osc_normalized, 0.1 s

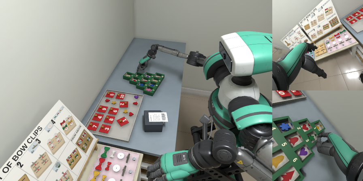R 480 -651 60, -13 -1 -99, 99 4 -13, 0, tips 32 78 95, 29 110 121, 5 40 64, -10 37 59, -22 38 55. L 365 379 360, -1 0 -100, -100 1 1, 96, tips 15 12 123, 21 -106 124, 4 -106 125, -13 -107 122, -28 -104 102. Base. Camera 446 653 928, 6 -76 -64, -100 -8 0

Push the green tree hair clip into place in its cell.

[-0.032, 0.003, 0.007, 0.000, 0.000, 0.000, 1.00, 0.000, 0.000, 0.000, 0.000, 0.000, 0.000, 0.000, 0.000, 0.000, 0.000, 0.000, 0.000, 0.000, 0.000, 0.000, 0.000, 0.000, 0.000, 0.000, 0.000, 0.000, -1.00, 0.000, 0.000, 0.000, 0.000, 0.000, 0.000, 0.000, 0.000, 0.000, 0.000, 0.000, 0.000, 0.000, 0.000, 0.000, 0.000, 0.000, 0.000]
